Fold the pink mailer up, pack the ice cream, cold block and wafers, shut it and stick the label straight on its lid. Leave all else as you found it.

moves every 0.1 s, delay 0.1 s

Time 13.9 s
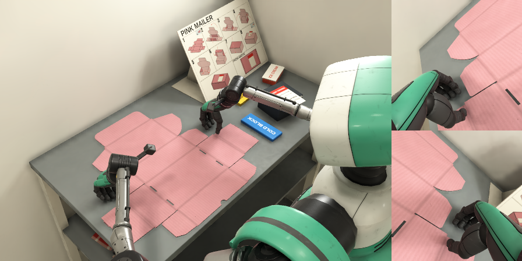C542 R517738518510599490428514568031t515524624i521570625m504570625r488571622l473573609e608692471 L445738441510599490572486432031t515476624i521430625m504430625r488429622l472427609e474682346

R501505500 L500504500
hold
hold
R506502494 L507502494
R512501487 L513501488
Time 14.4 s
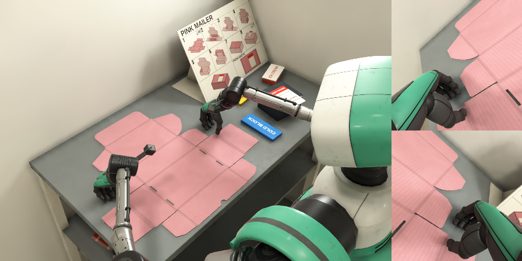C542 R517739518509599490428513568031t515524624i521570625m504570625r488571622l473573609e609693471 L445738441509599491572487432031t515476624i521431625m504430625r488429622l472427609e474682345

R515501483 L517501485i500499500
R512501484 L516501488
R504501486 L514501496
R496501489 L511501504
R492501491 L509501508
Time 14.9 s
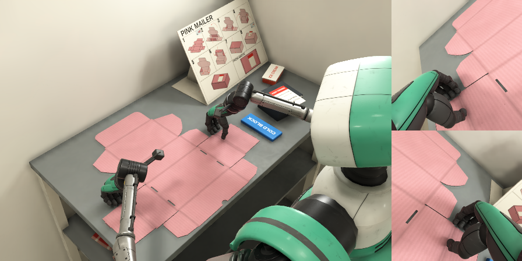C542 R522739510509599490428514568031t515524624i521570625m504570625r488571622l473573609e615694470 L452738437509599491572487432032t515476624i521429625m504430625r488429622l472427609e474684341

R493501493 L507501508i501501501
R496501495 L505501505
hold
Ri502500500
hold
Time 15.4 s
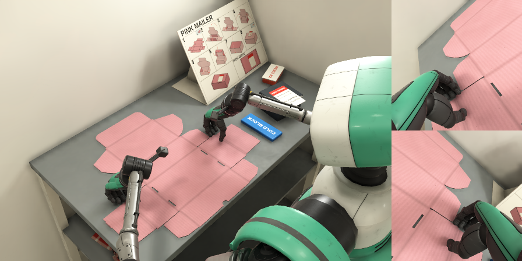C542 R520739509510599490429514569031t515524624i520570625m504570625r488571622l473573609e614695470 L453738439509599490572487432031t515476624i521431626m503430625r488429622l472427609e474684342

hold
R497501489 L502501493m501500500
R496501481i502500501m500499501 L499501483
R494501474i503500501 L497502476m501500500
R494501473 L497502475500500499500
R494502473 L497502476
R494501476 L497501479i500499499
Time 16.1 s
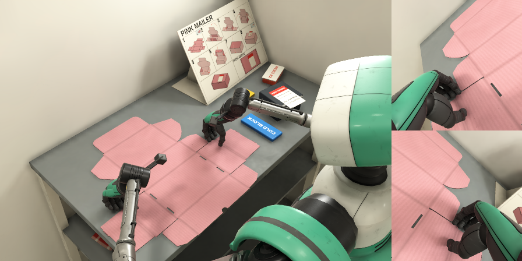C542 R519739500510599491429514569031t515524624i522569626m504570626r488571622l473573609e614697468 L452738430509599491572487432031t515476624i521431626m504430625r488429622l472427609e473683332

R497501485m500501499 L497501485
R500497496 L496497492
R500480505i500501499 L493479498i501499500m499500500e494489498
R498463510i500501499e494487511 L490463502
R497468507i499501499 L493468502
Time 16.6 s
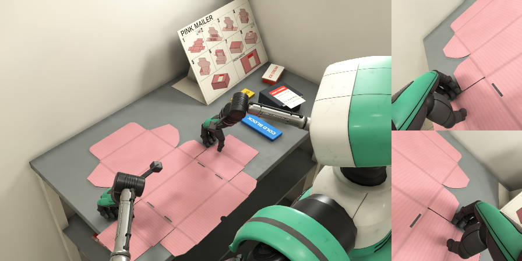C542 R518734497510599490428514568031t515524624i523570625m504570625r488571622l473573609e613696469 L449733424510599491572487432032t515476624i521430625m504430625r488429622l472427609e471679328

R499486503i499500500 L498486501
Li499500500
hold
hold
Lt500501500i500499501m501501500
Lt499509502i499490503m501508496r500505498l501502500
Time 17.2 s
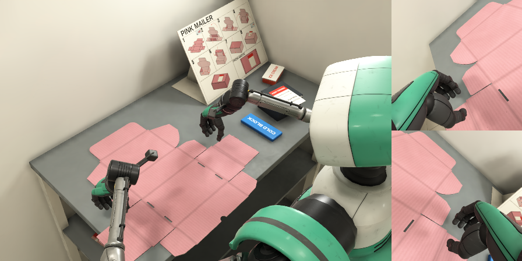C542 R518728498510599490428514568031t515524624i521570625m504570625r488571622l473573609e613694470 L448727425510599490572486432032t515476624i521429625m504430625r488429622l472427609e470678328

Lt499521502i497477502m501519479r501519486l503515495
Lt500530500i495471499m502525460r502530466l506531480
Lt501527497i496475496m502517458r502524455l506531462
Li497486496m501505474r501512463l502519459
Lm500502490l502504471
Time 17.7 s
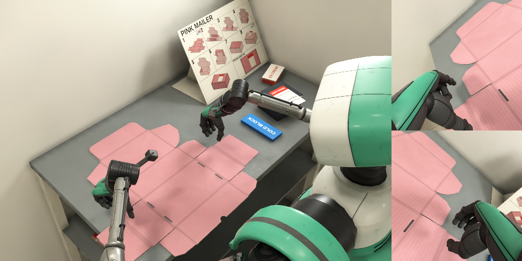C542 R518729498510599490428514568031t515524624i521570625m504570625r488571622l473573609e613694470 L448727425510599490572486432068t515509624i516396624m506456580r490460576l478463573e470678328

Lt500503499m500501495r501501493l501500489
Lm500501496l500499496
Lr500500498l500500498
Lr500499496l500499498
Rt500495501i499506502m500495498r500498499
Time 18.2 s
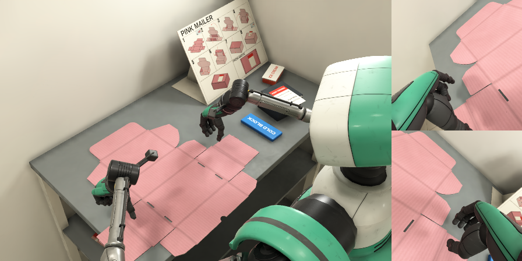C542 R518729498510599490428514568031t515524624i521570625m504570625r488571622l473573609e613694470 L448728425510599490572486432072t515512623i515394623m506457575r490461568l479462560e470678328

Rt499484502i497518502m501481485r501485492l501492498 Lr500499499
Rt499472501i495529500m501474467r502471473l505476488 Lr500499500
Rt500470498i495529497m502480458r502473457l506468469
Rt501479496m501492466r502485455l504475460
Rt501490497m501498485r501496474l502489466
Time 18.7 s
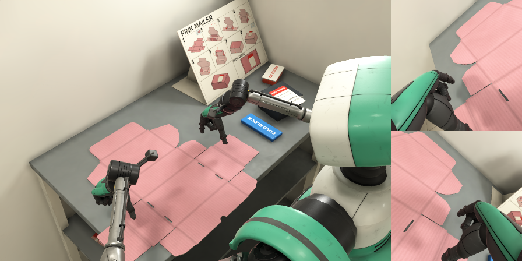C542 R518728498510599490428514568066t515492624i516603625m506544582r490539579l478540581e613694470 L448728425510599490572486432072t515512623i515394623m506457574r490460566l479461560e470678328

Rt500496499m500499494r500500491
Rm500500497r500500498
Rr500500498l501500498
Rl501500498
Rr500500498l500500498
hold
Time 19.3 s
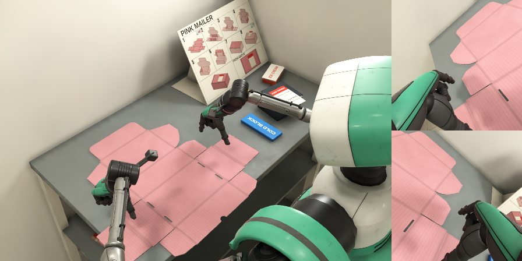C542 R518729498510599490428514568071t515488623i516604624m506544575r490539567l479538561e613694470 L448728425510599490572486432072t515512623i515394623m506457574r490460566l479461560e470678328

Rr500501499
Rr500501499l500501499
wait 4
R494502500500489502500t500504501i499496501 L499503505502511500500t500491502i500511502
R488505501501478504500t500509501i499490501 L498506511504521500500t500485502i500516501
R485507502501473504500t500511501i499488501 L497508514505527500500t500485499i500517496
R485508502500472505500t500512500i500491500 L497507515505527500500t500488495i500513490
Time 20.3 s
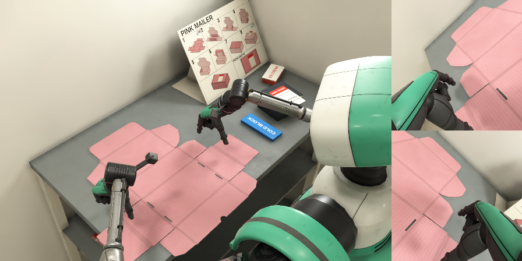C542 R514730498509599492416511553061t515494624i515596626m506544575r490540566l479539560e612693471 L448729428508599491558488420055t515502625i515407625m506457574r490460566l479461560e470678329

R485508502500472505500t500511495i500491491 L497507514506528501500t500491489i501512483
R486508502500472505500t500512488i500490486 L498507514506528501500t501489484i501507489
R487508502500473505500t501512483i501489483 L498509513506527500500t500495491i501503493
R487508502500473505500t500506489i500497492 L498509513505527500500t500495492i500501498
R487510502500472505500t500505493i501497495 L497510511505527500500t499498499i500502499r500500499
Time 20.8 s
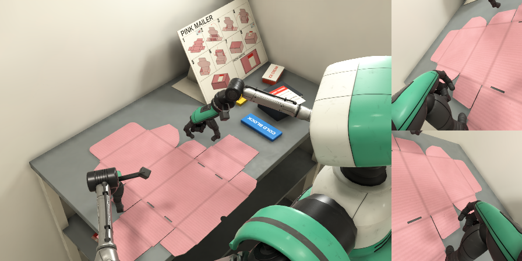C542 R507734499504600495400504508033t516513611i515579610m506544575r490540566l479539560e606692471 L446733435505600497514496401032t516486610i516422609m506457574r490460566l479461560e471680335

R488512501500472505500t500505499i501496500m500500499r500500499l500500499 L498511510506528501500t500492499i501507498m500500497r500500497l500500498
R492514501500473505500t500501498i500499498r499500500 L499514507506528501500t500500499i500501500m501500500r499500500l501500500
R495514501501473505500t500504499i500497499r500500499 L500514504505527501500t501500498i500499500r500500501
R497511500501472505500t500509498i501492497m500500497r500500497l501500498 L500510502505527501500t500502498m500500502l500500501
R498508500500473505500t500499499i500501499m500500501r500500501l501500500 L500507501505527501500
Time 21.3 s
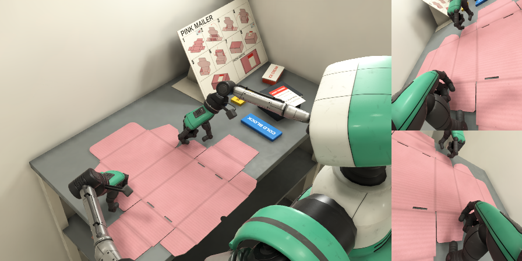C542 R502741500498600495408496461026t516518607i516576608m506544574r490540566l479539559e593689470 L445740439504600503467504406028t516483607i516424608m507457574r490460566l479461560e474683346

R499506500500476504500m500500501r500500501l500500501 L500506501504524501500
R500505500501481503500t500494500 L500505501503519500500
R500505500501488502500 L500505501502512500500
R500505500 L500504500
hold
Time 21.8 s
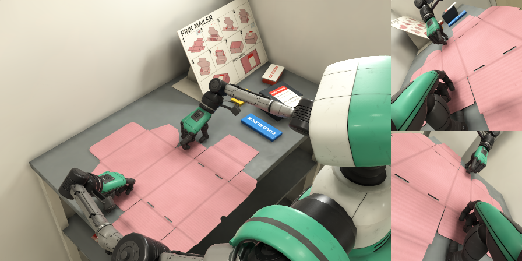C542 R501744500493600494426491433029t516517607i516577607m506544574r490540566l478539560e582683469 L445743440506600507438509422029t516483607i516423608m506457575r490460566l478461560e477681358

L500501500
hold
hold
R498501498 L502500502
R496501496 L504500504
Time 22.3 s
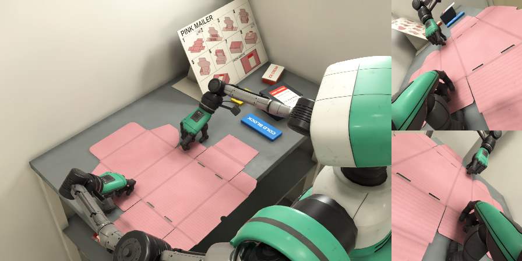C542 R501744500493600494426491433029t516517607i516577607m506544574r490540566l478539560e582683469 L446743440505600507438509422028t516483607i516423608m506457575r490460566l478461560e477681358

R494501493 L506500506
R494501493t501499500 L506500507
R495501494
Rt501502500 Lt501499500
Rt501503499 L504501504t501497499
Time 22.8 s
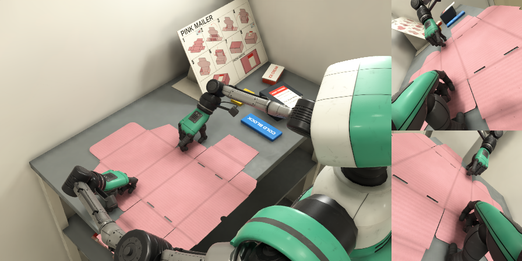C542 R500743498494600495426492433032t516513608i516577607m506544574r490540566l478539560e581683468 L447743441505600507439508421032t516486608i516423608m506457575r490460566l478461560e477681359

Rt501504499
Lt500496499
R497500496t501505498 L504499503t500495499
R498496497t501506498 L503496502t500495498
R498491496 L503490502t500494498
R496484495 L504484504t500494497e495494494
R494480493t500505497 L507479506t500494497
